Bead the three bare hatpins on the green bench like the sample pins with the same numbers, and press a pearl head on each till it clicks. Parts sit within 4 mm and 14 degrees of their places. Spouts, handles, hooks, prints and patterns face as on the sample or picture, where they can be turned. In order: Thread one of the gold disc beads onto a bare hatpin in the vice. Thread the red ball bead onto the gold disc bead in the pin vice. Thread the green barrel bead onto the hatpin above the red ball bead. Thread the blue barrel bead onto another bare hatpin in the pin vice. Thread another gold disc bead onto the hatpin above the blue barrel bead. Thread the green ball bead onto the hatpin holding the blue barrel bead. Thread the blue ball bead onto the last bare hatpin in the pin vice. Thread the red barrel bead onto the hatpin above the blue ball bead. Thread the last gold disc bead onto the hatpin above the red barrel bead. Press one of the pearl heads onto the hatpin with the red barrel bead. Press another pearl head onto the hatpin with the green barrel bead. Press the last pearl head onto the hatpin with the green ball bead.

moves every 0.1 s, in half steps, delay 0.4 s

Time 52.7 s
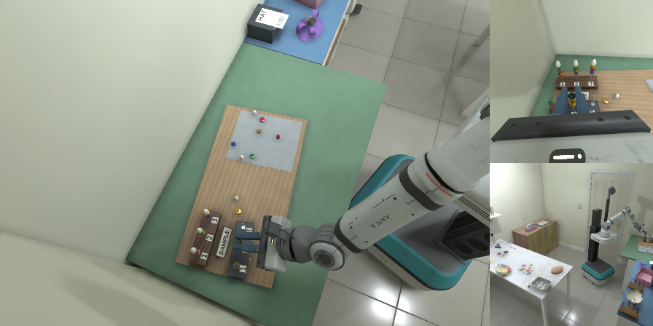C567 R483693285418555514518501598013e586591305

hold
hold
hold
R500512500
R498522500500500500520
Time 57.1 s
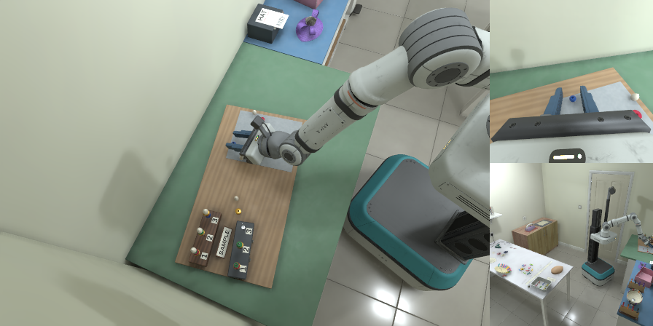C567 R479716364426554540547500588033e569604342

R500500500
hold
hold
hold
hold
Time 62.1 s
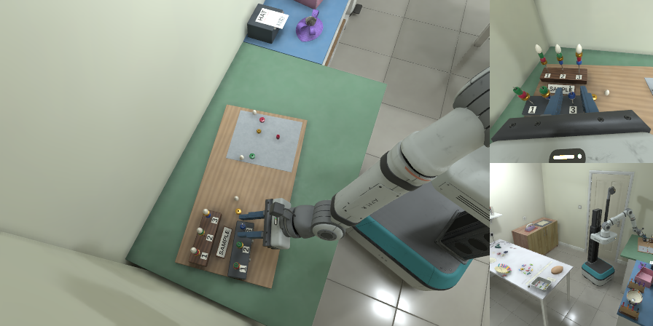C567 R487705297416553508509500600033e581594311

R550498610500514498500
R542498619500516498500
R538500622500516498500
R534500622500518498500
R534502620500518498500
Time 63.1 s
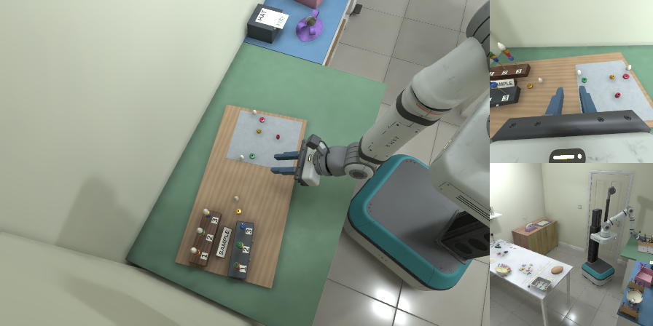C567 R511704344420555524529500596029e583582333

R504522547
R501516522
hold
R500500500
hold
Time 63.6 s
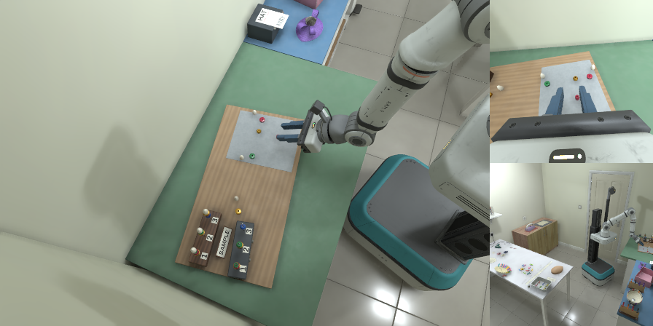C567 R515708366423557529536500593029e581583348

R500500500
R496506501
R489518505
R485532504
R487538504
R490534503
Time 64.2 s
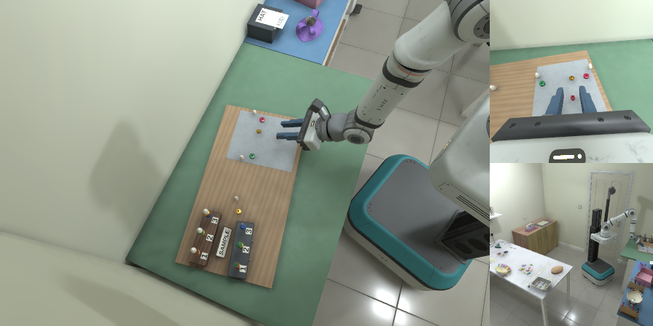C567 R515709367423556530536500593029e580585348

R496530501
R498522500500500500470
R500514500
hold
hold
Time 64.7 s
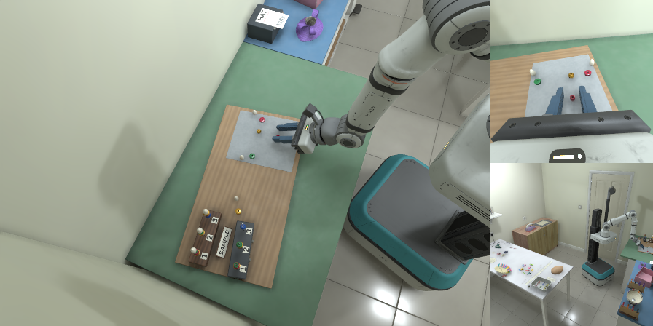C567 R512717368423556530536500593029e575592349

hold
hold
hold
hold
R501478496
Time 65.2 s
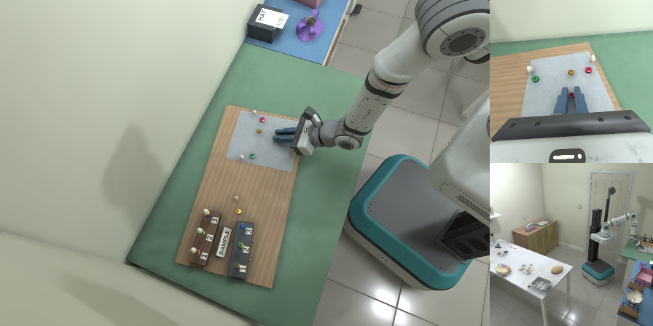C567 R512719368423556530536500593010e574594349

R497454490
R490434468
R481432447500498500500
R470440423500494500500
R464448408500492500500
R461458398500490500500
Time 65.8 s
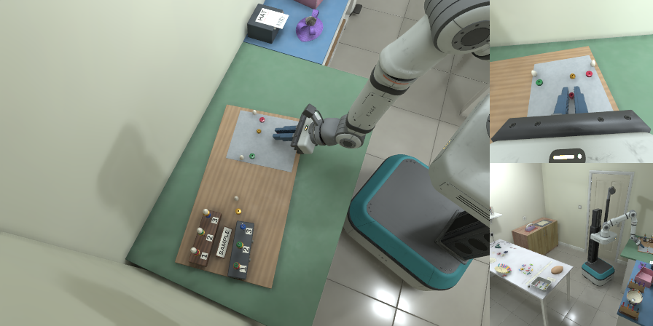C567 R511712366423556530536500593010e578588347

R462462394500490500500
R462468394500490500500
R460470394500490500500
R460474394498490500500
R460474394498490502500
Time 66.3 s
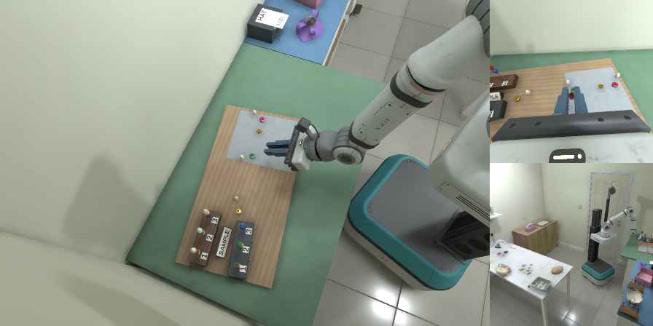C567 R503699343421557525530500595010e585580334

R460476394500490502500
R462480396500490500500
R465486402500492500500
R469492415500494500500
R477500434
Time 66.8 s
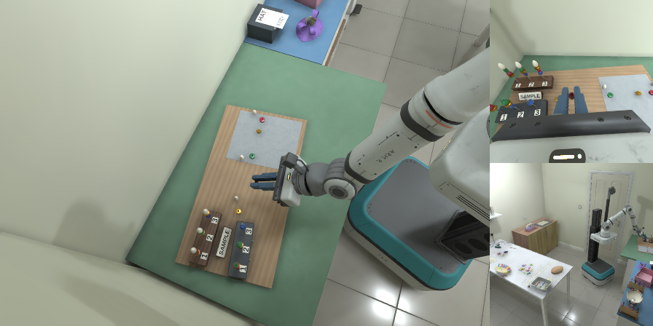C567 R493692316419556518522500598010e587580321

R484508457
R493508479
R497504494
hold
hold
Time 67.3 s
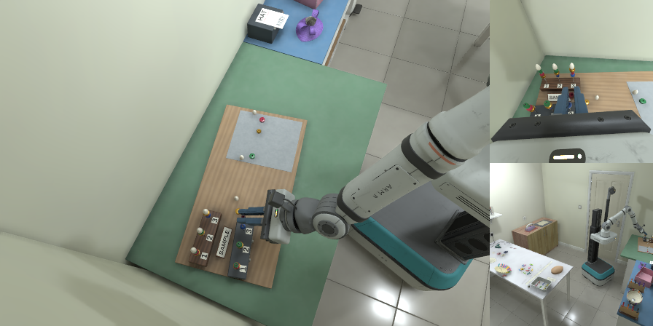C567 R486691297419556515518500598010e587585312

hold
R500502500
R502506500
R502510500
R502510500
R500510500
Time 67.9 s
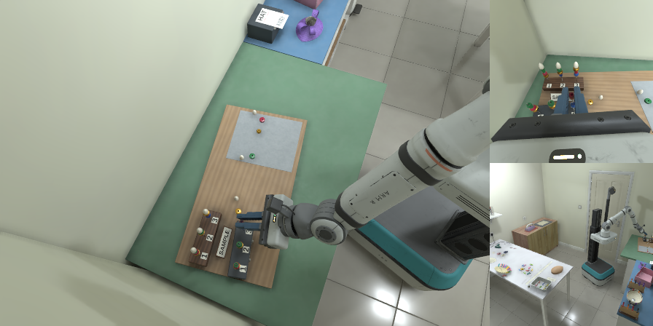C567 R485692297419556515518500598010e586586312

R500510500
R500508502
R500504502
hold
hold
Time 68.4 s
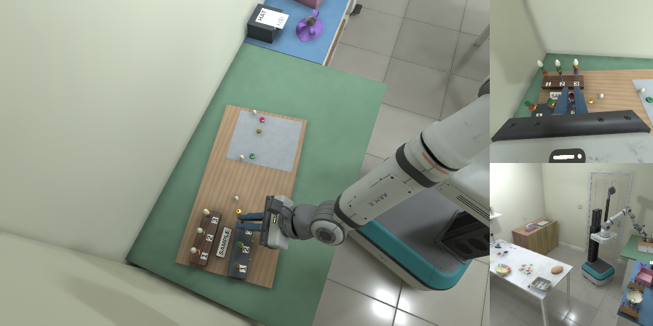C567 R485695297419556515518500598010e585588311

R500514500
R500528500
R500532500
R500524500500500500519
R500512500
hold
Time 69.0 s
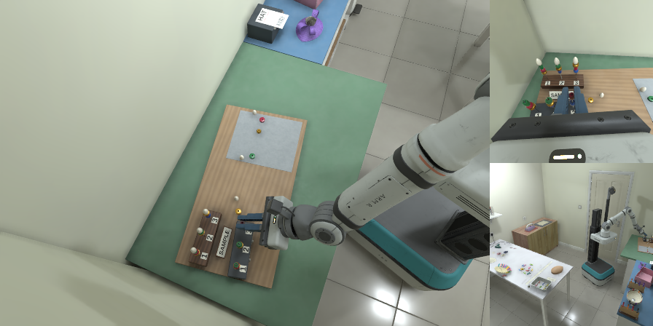C567 R485698297419556515518500598010e584590311

hold
hold
hold
R500500500
hold
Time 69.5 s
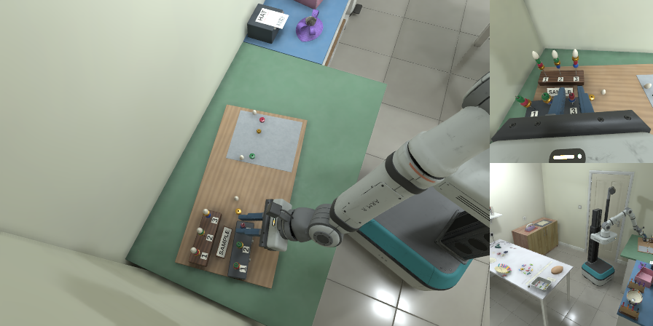C567 R485701297419556515518500598029e583592310

hold
R522498505
R541498510
R546500520503496492500
R534504529506490483506
R518506529507484475500
R509508521508478471500
R502508512506474471500
R499508510506470473500
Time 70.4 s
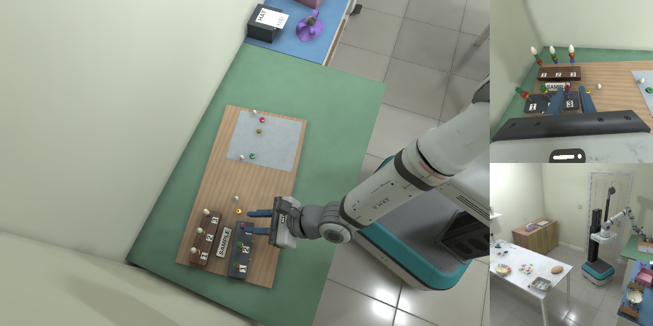C567 R492701299420559514516498599029e585587312

R499508510503468476500
R497510510501468478500
R495512509499466480500
R495512507496464481500
R495510509496464485500
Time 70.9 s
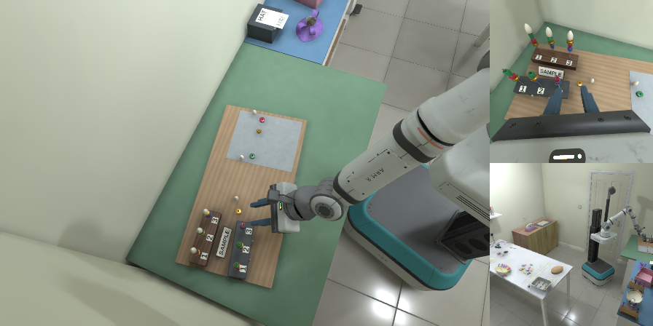C567 R494703304434575502493491599035e585583320

R493508507493464491500
R491506505490462497500
R489506505488460498500
R491504507488460502500
R491504507487462504500
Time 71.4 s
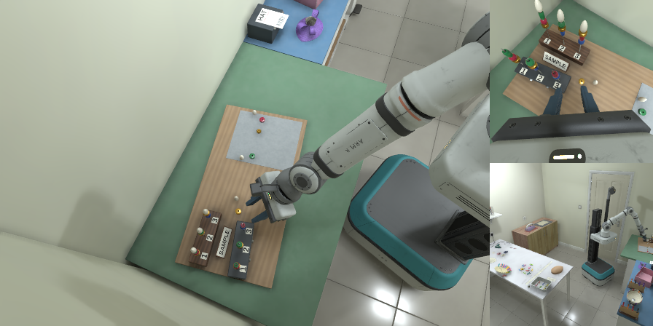C567 R493706306449584484463496593035e581585329

R491502505487464508500
R489502507487464510500
R489500509488464513500
R487502510488464513500
R484502512488464515500
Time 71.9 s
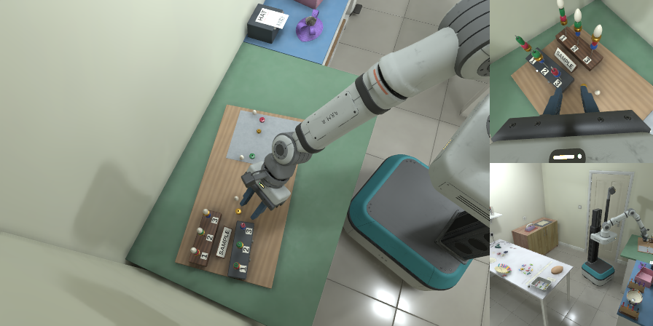C567 R491707307458581459435504576035e576590338

R484504514488468515500
R482510516490478513500
R480514513495490507500
R487514508
hold
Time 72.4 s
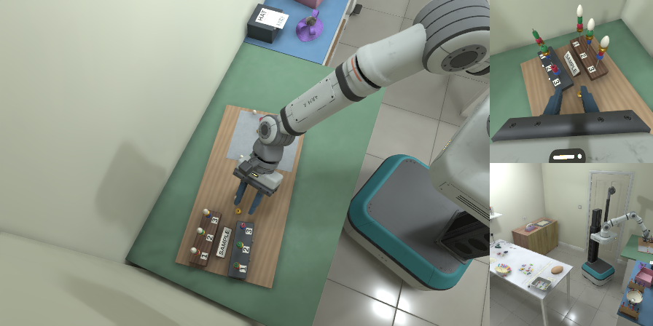C567 R487708310465571439415502552035e571599346

hold
hold
hold
R497508494
R495516489
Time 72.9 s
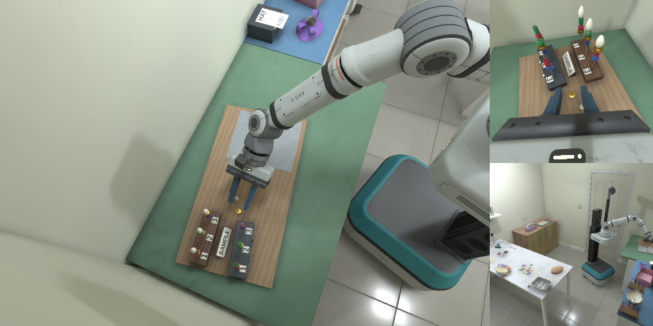C567 R484710312466568434411500546035e569604348

R494524487
R495526489
R497526492
R499526494
R499526496
R499522496500500500465
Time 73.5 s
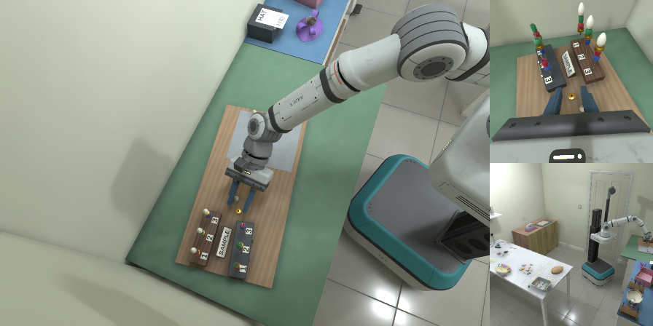C567 R483714310466568435411500546035e568607347

R500514498
R500508500
hold
hold
hold
